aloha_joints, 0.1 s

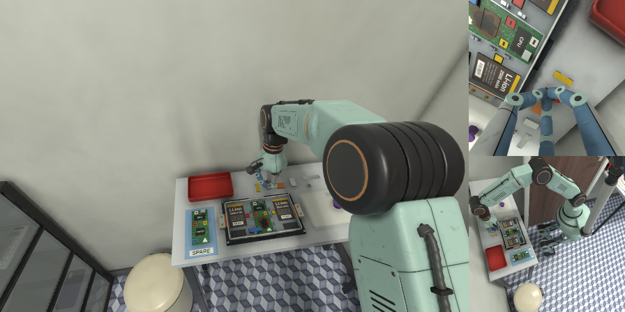R joints -14 35 73 -3 66 1, 540 138 824, -9 -2 -100, 97 24 -10, 0, tips 0 -7 146, 7 4 146, -8 4 146. Torso joints 134. Base. Camera 69 216 1390, 73 6 -68, 8 -100 0
[-0.248, 0.608, 1.278, -0.053, 1.154, 0.024, 0.00, 0.000, -0.007, 0.146, 0.007, 0.004, 0.146, -0.008, 0.004, 0.146, 0.134, 0.000, 0.000, 0.000]

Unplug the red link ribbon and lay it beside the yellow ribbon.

[-0.247, 0.615, 1.289, -0.055, 1.130, 0.020, 0.00, 0.000, -0.005, 0.144, 0.003, 0.002, 0.144, -0.005, 0.003, 0.144, 0.134, 0.000, 0.000, 0.000]
